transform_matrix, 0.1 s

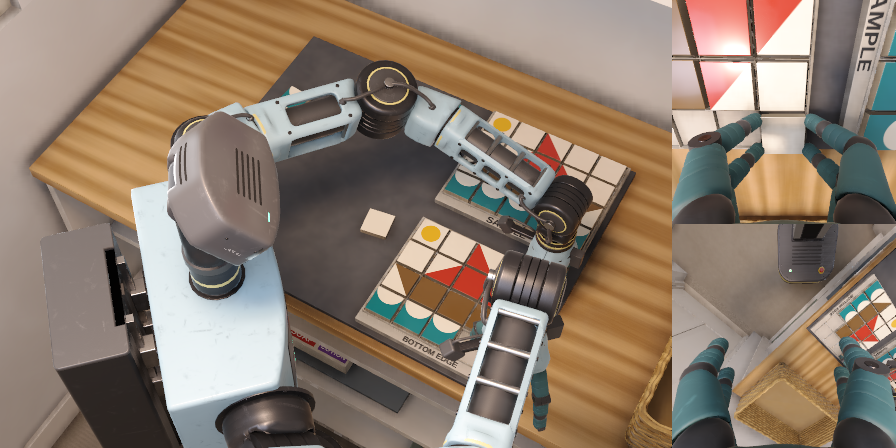R 372 -175 335, 0 0 -100, 0 100 0, 112, tips 19 -66 131, 19 66 131, -19 66 131, -19 -66 131. L 558 91 44, 0 0 -100, 71 70 0, 41, tips 18 28 131, 19 -30 131, -19 -29 131, -19 28 131. Base. Camera 76 -668 1509, 10 54 -83, 97 -24 -4
right matrix: -1.000 0.000 -0.002 0.372 0.000 1.000 0.001 -0.175 0.002 0.001 -1.000 0.335; gripper: 0.112; thumb: 0.019 -0.066 0.131; index: 0.019 0.066 0.131; middle: -0.019 0.066 0.131; ring: -0.019 -0.066 0.131
left matrix: -0.699 0.715 0.001 0.558 0.715 0.699 0.001 0.091 0.000 0.001 -1.000 0.044; gripper: 0.041; thumb: 0.018 0.028 0.131; index: 0.019 -0.030 0.131; middle: -0.019 -0.029 0.131; ring: -0.019 0.028 0.131
base: 0.000 0.000 0.000

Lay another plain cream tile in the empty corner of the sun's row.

right matrix: -1.000 0.000 -0.001 0.372 0.000 1.000 0.001 -0.176 0.001 0.001 -1.000 0.335
left matrix: -0.699 0.715 0.001 0.557 0.715 0.699 0.001 0.091 0.000 0.001 -1.000 0.038; gripper: 0.027; thumb: 0.018 0.017 0.128; index: 0.019 -0.013 0.127; middle: -0.019 -0.012 0.127; ring: -0.019 0.011 0.127
